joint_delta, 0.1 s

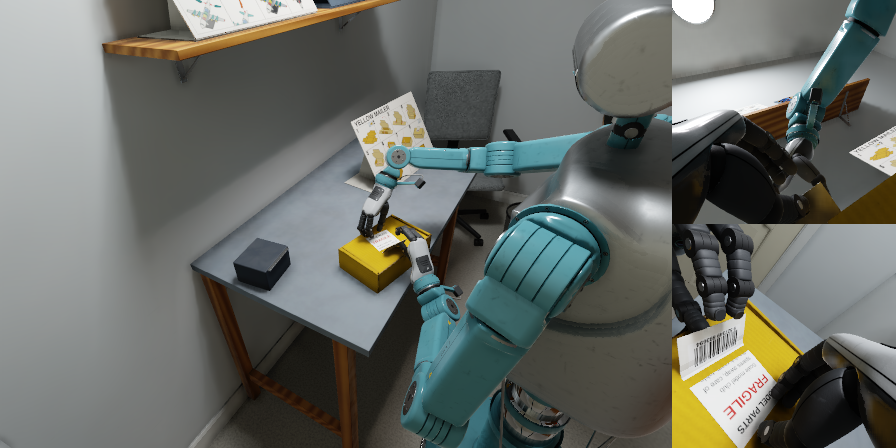R joints 66 12 -62 64 83 -69 -51, 530 1 88, 1 0 -100, 0 100 0, 25, tips 15 26 124, 21 65 125, 4 67 125. L joints 12 23 -63 98 -116 -51 127, 426 4 116, 90 -37 -22, -20 8 -98, 23, tips 15 -28 125, 21 -65 126, 4 -66 125. Torso joints 337. Base. Camera -21 625 734, 61 -53 -60, -68 -73 -5

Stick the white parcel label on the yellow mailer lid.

R494499498493499503494502t501501500i500504501m500500500 L483509528538562558447497t500498500i500501500m500502500
